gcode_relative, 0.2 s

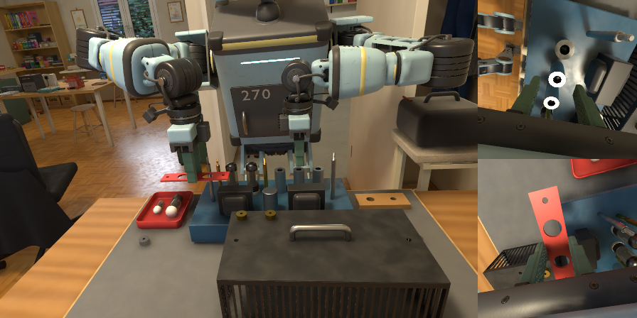R 514 -171 394, 1 0 -100, -100 0 -1, 33. L 365 68 355, 0 1 -100, 100 -1 0, 50. Base. Camera 1102 20 691, -90 -14 -41, -11 99 -9

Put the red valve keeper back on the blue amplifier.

T1 G91 G1 X-39.6 Y21.7 Z16.2 A0.0 B0.0 C0.0 S22.8
